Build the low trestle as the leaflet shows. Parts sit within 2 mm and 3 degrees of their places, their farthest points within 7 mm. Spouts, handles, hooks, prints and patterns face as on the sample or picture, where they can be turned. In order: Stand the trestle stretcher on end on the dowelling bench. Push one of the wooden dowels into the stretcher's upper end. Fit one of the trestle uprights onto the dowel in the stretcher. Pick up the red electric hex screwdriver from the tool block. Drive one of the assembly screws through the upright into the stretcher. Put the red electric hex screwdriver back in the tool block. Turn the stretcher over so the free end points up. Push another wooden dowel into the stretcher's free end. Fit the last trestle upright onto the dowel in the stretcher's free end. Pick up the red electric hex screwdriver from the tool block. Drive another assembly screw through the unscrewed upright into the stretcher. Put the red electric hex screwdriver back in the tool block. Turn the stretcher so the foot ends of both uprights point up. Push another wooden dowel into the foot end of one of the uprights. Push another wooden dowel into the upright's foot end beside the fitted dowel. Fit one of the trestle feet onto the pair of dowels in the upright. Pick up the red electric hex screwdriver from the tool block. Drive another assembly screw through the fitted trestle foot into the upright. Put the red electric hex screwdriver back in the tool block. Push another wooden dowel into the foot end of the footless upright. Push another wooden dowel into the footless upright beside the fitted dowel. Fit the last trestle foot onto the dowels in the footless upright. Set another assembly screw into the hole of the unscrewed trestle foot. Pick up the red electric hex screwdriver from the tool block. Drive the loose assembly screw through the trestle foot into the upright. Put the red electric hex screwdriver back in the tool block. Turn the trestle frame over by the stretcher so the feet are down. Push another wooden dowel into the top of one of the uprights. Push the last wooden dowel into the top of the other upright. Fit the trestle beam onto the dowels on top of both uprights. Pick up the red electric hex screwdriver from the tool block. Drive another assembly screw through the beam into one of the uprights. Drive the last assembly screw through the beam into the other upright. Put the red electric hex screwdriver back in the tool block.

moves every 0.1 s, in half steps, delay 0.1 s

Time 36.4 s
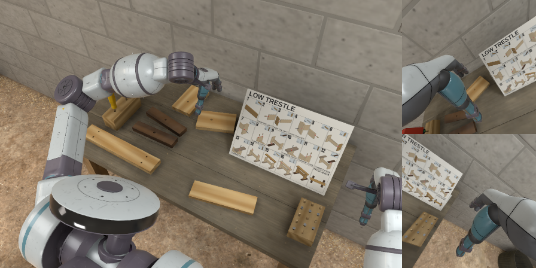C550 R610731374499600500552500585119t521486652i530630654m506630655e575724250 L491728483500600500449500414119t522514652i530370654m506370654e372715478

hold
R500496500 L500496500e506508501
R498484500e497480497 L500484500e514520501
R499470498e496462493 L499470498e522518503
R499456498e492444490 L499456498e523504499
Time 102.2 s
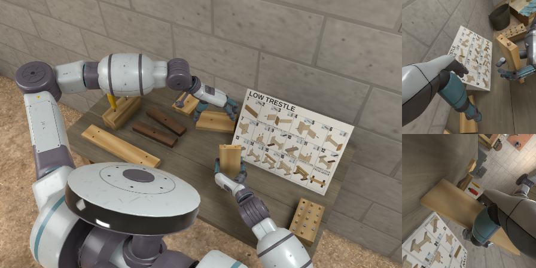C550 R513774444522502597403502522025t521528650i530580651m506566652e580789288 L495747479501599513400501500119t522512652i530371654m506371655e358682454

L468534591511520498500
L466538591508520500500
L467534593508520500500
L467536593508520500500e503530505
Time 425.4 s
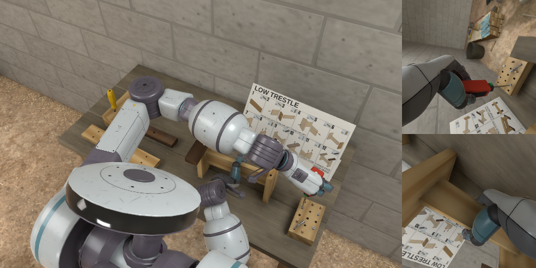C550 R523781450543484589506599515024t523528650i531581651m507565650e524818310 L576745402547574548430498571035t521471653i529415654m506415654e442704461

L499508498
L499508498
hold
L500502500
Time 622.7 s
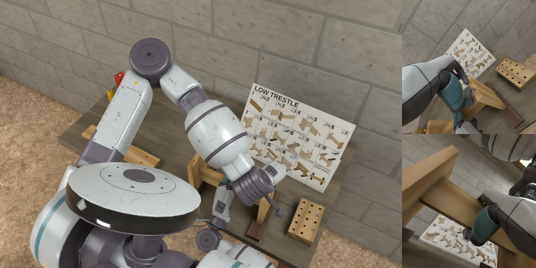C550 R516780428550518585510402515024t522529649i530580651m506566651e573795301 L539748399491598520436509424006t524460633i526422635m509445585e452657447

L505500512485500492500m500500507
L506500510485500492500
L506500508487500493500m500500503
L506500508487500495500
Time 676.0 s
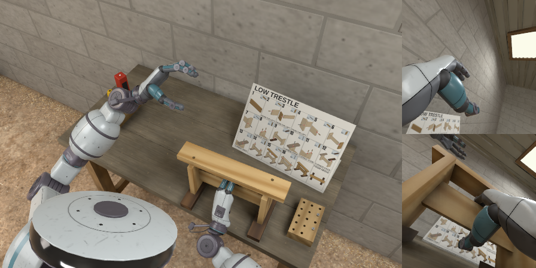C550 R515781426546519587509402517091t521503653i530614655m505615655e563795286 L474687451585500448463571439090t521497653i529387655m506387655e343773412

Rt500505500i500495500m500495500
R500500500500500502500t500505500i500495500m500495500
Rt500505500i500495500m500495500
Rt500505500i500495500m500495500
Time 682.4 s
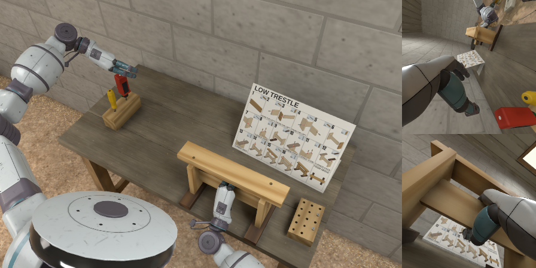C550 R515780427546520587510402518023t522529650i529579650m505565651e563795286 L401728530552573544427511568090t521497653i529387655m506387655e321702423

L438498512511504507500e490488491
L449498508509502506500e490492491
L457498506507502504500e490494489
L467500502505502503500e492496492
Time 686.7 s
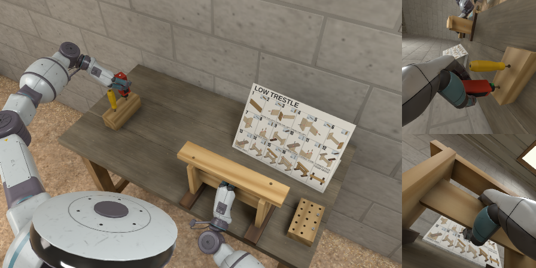C550 R515780427546520587510402517022t521530650i530579650m507566651e563795286 L393758543548571551427500569040t521475653i530414655m506414655e329709429

Rt504541486m500491496 Li500505500m500499500
Lt501490499i500505499m500504499
Lt502470493i500517495m500511497
Lt505453483i499528489m501516494
Lt506449479i499532486m501517493
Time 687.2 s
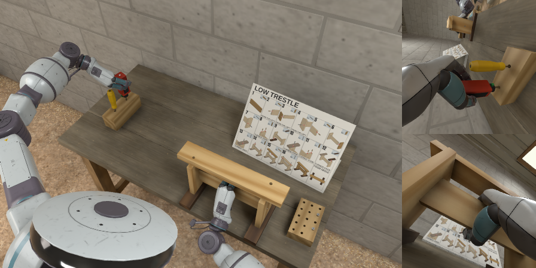C550 R515780427546520587510402517022t521530649i530579650m506565651e563795286 L393758543548571551427500569036t521473653i530417655m506416654e329709429

L500500500t506449479i499534486m501519493
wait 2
Ri500486497m500493498
hold
L500496500
L500478500
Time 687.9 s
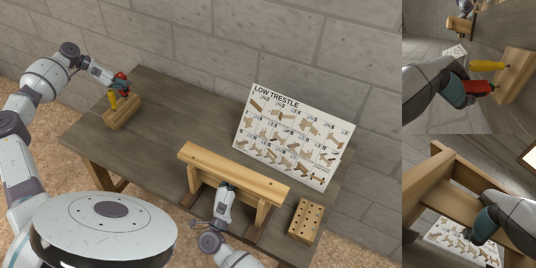C550 R515780427545520587510402517022t521530649i530580651m506566651e563795286 L393758543548571552427499569035t521472653i527417654m505416654e329709429

L502458499
L500438498
L500428498e500474500
L503418497e499468498
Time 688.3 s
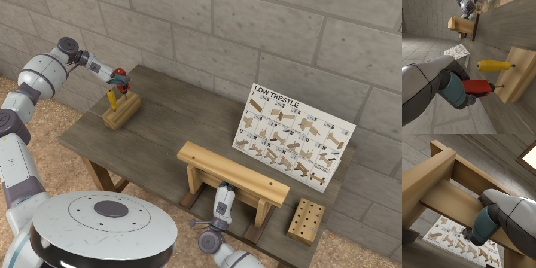C550 R515780427545520587510402517022t521530649i530580651m506566652e563795286 L393749543548571551427499569035t521472653i527417654m505416654e329705429

L513418491e495472495
L541444473499498498500e482484488
L572472456500496498500
Rm501491496 L587490445500496500500t504449478
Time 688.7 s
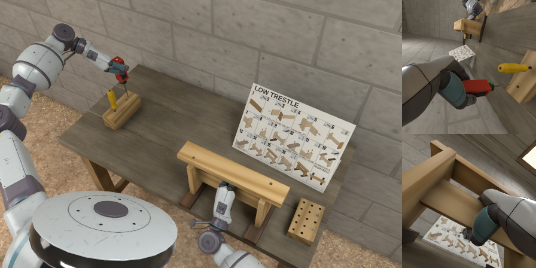C550 R515780427545520587510402517022t521530649i530580651m506566652e563795286 L402735538547571552426500567035t522472653i527417654m505417654e325701426

L590498441500496500500
L592498442500496498500e482498488
L592500442499496498500e486496488
L590498441499496498500e493498494
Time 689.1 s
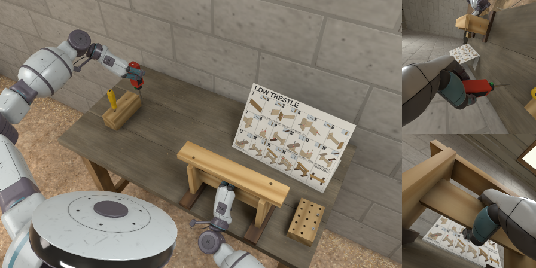C550 R515780427546520587510402517022t522530649i530580651m507565651e563795286 L419734528545571554424499565035t522472653i527417654m505417654e321701423

L590500441500496498500e501498502
L592498442t503449479e507496506
L592500442500498498500e510494509
L592500442500496500500
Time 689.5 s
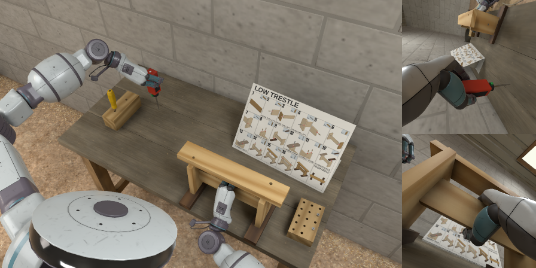C550 R515780427546520587510402517022t522530649i530580651m507565651e563795286 L439735515544571555422500562035t522472653i527417654m505417654e322700424

L590498443500496500500
L590496441499496498500
L590498441499496498500e526488519
L590500443500496498500e534484522
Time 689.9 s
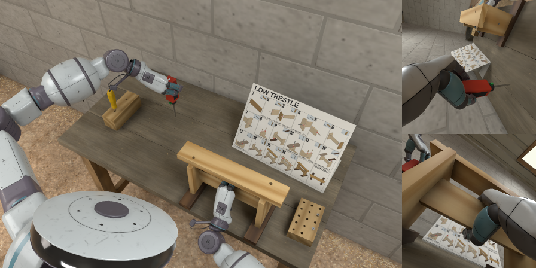C550 R515780427546520587510402517022t522530649i530580651m507565651e563795286 L459735503542571556419500559035t522472653i527417654m505417654e327698428

L590498443500496498500e536484523
L590500441500496500500t502449479e543486527
L590498441500496500500e549482528
L590498443e549478526
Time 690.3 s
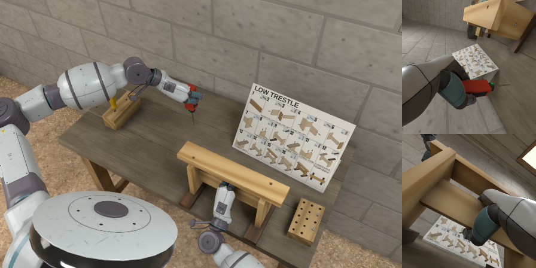C550 R515780427546520587510402517022t522530649i530580651m507565651e563796286 L479735491539571558417500556035t521472653i527417654m505417654e336695433

L590496443500498498500e557474528
L590498441500496498500e561478529
L588500441500496500500e567480528
L590496443500496500500e572476527
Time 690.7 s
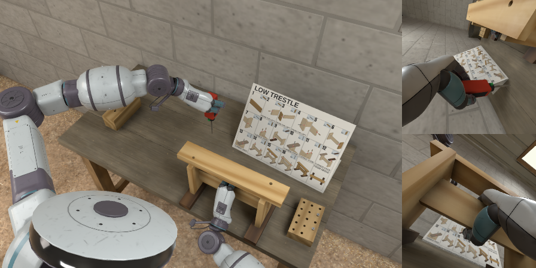C550 R515780427546520587510402517022t522530649i530580651m507565651e563795286 L501735477538571560415500553035t521472653i527417654m505417654e350690440

L590498443500496500500e578474525
L590500441500496498500e581482523
L588500441500496498500e581492522
L588496443500496498500e588492519
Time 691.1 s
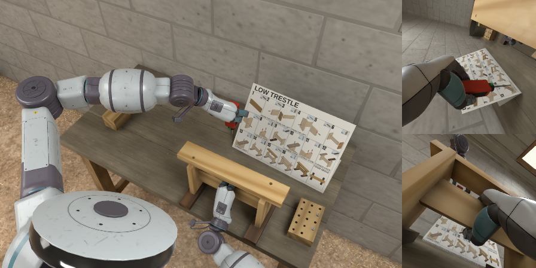C550 R515780427546520587510402517022t522530649i530580651m507565651e563795286 L519735467536571561414500551035t521472653i527417654m505417654e368686445

L588498441498496500500e593492516
L587498437500496500500e593500514
L582500433500496500500e592502510
Rt504541487m500493498 L577498428500496498500e589502507
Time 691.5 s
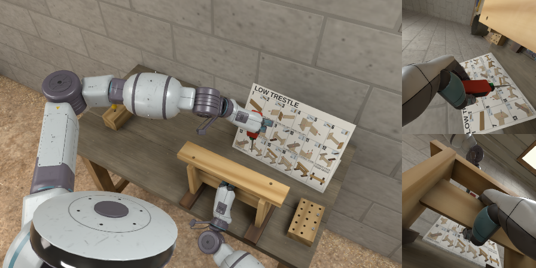C550 R515780427546520587510402517022t522530649i530580651m507565651e563795286 L538735454533571562412500548035t521472653i527417654m505417654e388685448

L570498422500496498500e588502503
L565500417500496498500e584502500
L560500412500496500500
Rt504541486m500491496 L555500408500496500500
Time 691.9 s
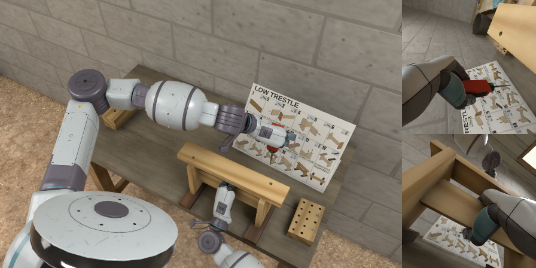C550 R515780427546520587510402517023t522530650i530580651m507566652e563796286 L555735434531571563410501544035t521472653i527417654m505417654e408685447

L550498405500496500500
L544502404500496500500t502449479m501518493e582498485
L542500403500494498500e585494479
Rm500493498 L540500401e586496475
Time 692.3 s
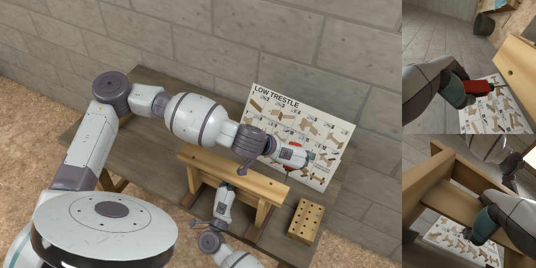C550 R515780427546520587510402517022t522530649i530580651m506565651e563795286 L565736414529571564408501540035t520472653i527417654m505416654e426685444

L540502401500496500500e589502472
L540500401500496500500e590496466
L539504405500496500500e587496463
L534508420
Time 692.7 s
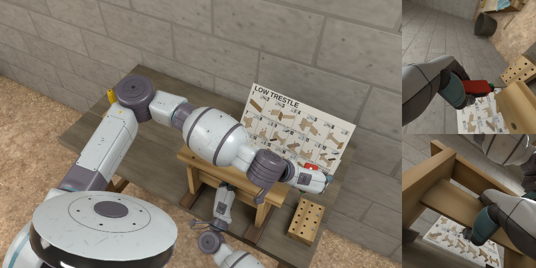C550 R515780427546520587510402517022t522530649i530580651m506566652e563795286 L573736395527571565407501538035t519472653i527417654m505416654e446685437

L523522440500498500500
L511526470
L504526491
L500518502
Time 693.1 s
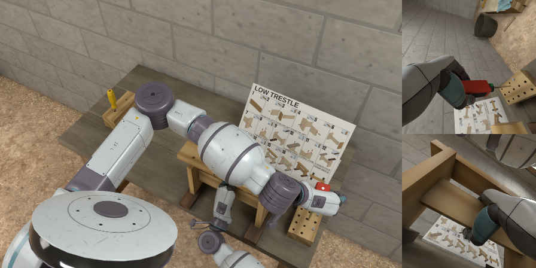C550 R515780427546520587510402517022t522530649i530580651m506566652e563794286 L577741384526571565407501536035t519472653i527417654m505416654e454689433

hold
hold
hold
hold
Rm501491496
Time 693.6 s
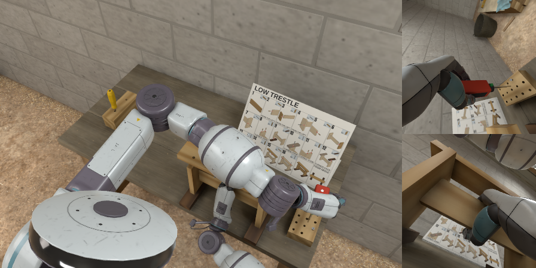C550 R515780427546520587510402517022t522530649i530580651m506565651e563794286 L577743385526571565407501536035t519472653i527417654m505416654e454689434

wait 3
L506500491
L512502482e522496487
L516504477e527496484
L516504477
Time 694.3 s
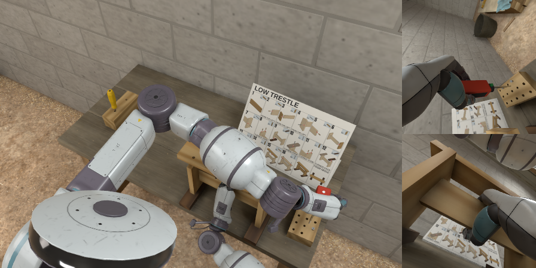C550 R515780427546520587510402517022t522530649i530580651m506565651e563795286 L580743382526571565407501536035t519472653i527417654m505416654e457689432

L510508486
L504510493
L500508498
hold
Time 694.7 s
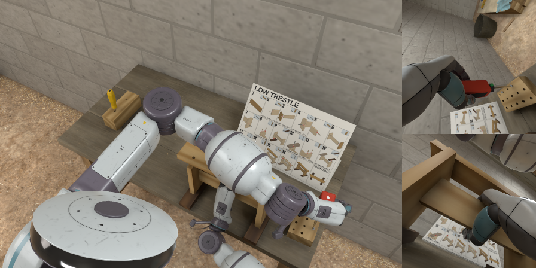C550 R515780427546520587510402517022t522530649i530580651m506565651e563795286 L581745380526571565407501536035t519472653i527417654m505416654e459691431

hold
hold
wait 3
L501500502
L503504503
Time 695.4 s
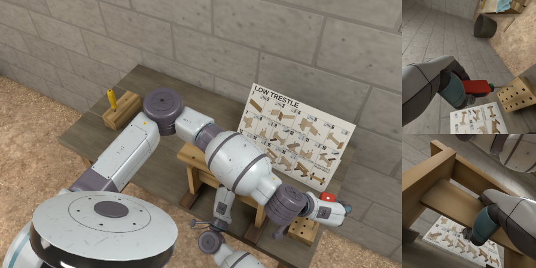C550 R515780427546520587510402517022t522530649i530580651m506565651e563795286 L581746380526571565407501536035t519472653i527417654m505416654e459691431

L503506503
L502504500
L500502500
hold
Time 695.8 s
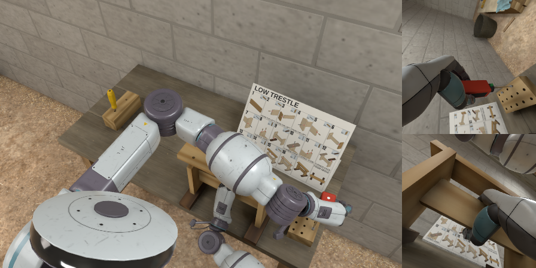C550 R515780427546520587510402517022t522530649i530580651m506565651e563795286 L582747380526571565407501536035t518472653i527417654m505416654e459692431

L500500500
hold
hold
Rt503541486i500486497m500492497
hold
hold
L500502500
L500506500
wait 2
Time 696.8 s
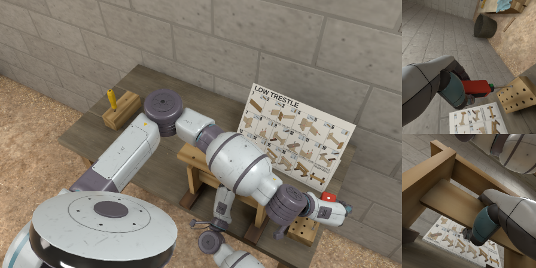C550 R515780427546520587510402517022t522530649i530580651m505565651e563795286 L582747380527571565407501536035t518472653i527417654m505416654e459692431

hold
hold
hold
hold
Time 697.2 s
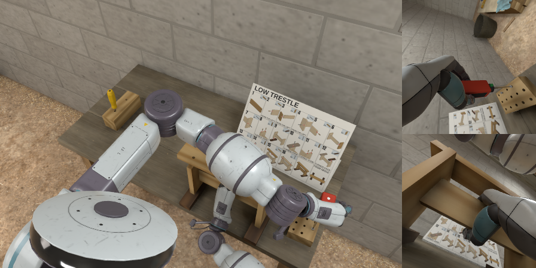C550 R515780427546520587510402517022t522530649i530580651m505565651e563795286 L582747380526571565407501536035t518472653i527417654m505416654e459692431

hold
hold
hold
hold
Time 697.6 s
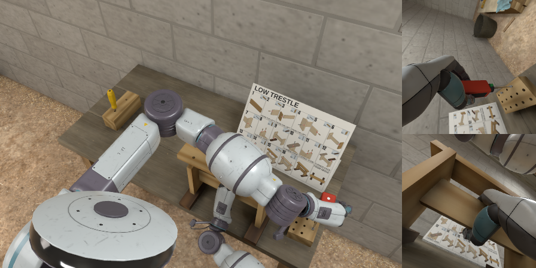C550 R515780427546520587510402517022t522530649i530580651m505565651e563795286 L582747380526571565407501536035t518472653i527417654m505416654e459692431

hold
hold
Lt506450480i503535486m501519493
hold
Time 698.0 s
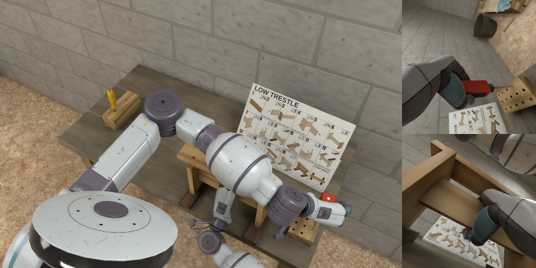C550 R515780427546520587510402517022t522530649i530580651m505565651e563795286 L582747380526571565407501536035t518472653i525417654m504416654e459692431

hold
L500496500i506537485m502517494
L500486500
L498474500i503535485
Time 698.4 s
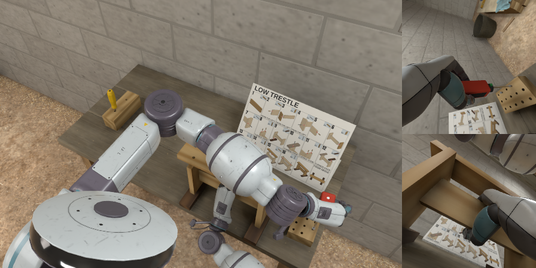C550 R515780427546520587510402517022t522530649i530580651m505565651e563795286 L582747380526571565407501536035t519472653i529417654m504416654e459692431

L498462500t505449479i499532487m501518493e496472499
L498454500i497530488e497464497
Rt502541486m501493498 L500450500i496528489e497466497
L500450500i498530488e497470497
